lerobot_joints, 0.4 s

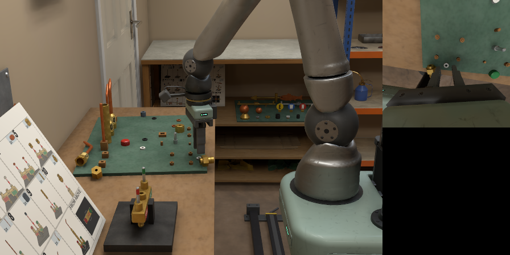R joints 22 9 -6 135 2 37 -45, 341 -154 46, 0 1 -100, 27 -96 -1, 27. Torso joints 477. Base. Camera 291 1065 549, 5 -94 -35, -100 -5 -2
{"j1.pos": 22.1, "j2.pos": 8.8, "j3.pos": -5.5, "j4.pos": 134.8, "j5.pos": 1.8, "j6.pos": 36.7, "j7.pos": -44.7, "grip.pos": 25, "t1.pos": 476.6, "forward.pos": 0.0, "left.pos": 0.0, "turn_left.pos": 0.0}

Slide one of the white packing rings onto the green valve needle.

{"j1.pos": 21.8, "j2.pos": 11.5, "j3.pos": -5.4, "j4.pos": 136.1, "j5.pos": 1.5, "j6.pos": 32.3, "j7.pos": -44.1, "grip.pos": 25, "t1.pos": 476.6, "forward.pos": 0.0, "left.pos": 0.0, "turn_left.pos": 0.0}
